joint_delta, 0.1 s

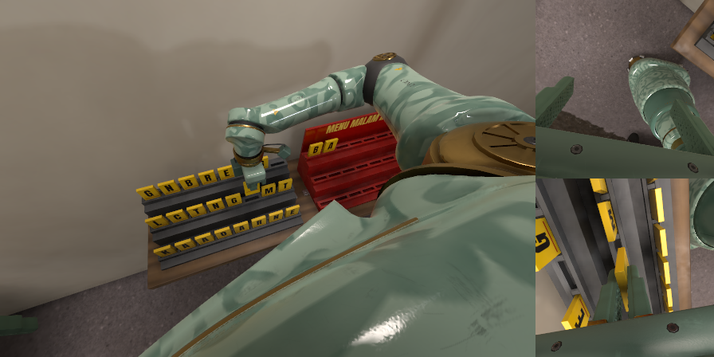R joints 76 49 -94 122 -139 97 -26, 360 -194 978, 0 0 -100, -94 33 0, 8. L joints 114 80 -119 135 115 -97 84, 312 329 1069, 0 0 -100, 0 -100 0, 110. Torso joints 429. Base. Head -38 56. Camera 94 -43 1455, 44 -34 -83, -61 -79 0

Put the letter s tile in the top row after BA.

R522554506548518516483492 L500499500501500500502500 B500500500
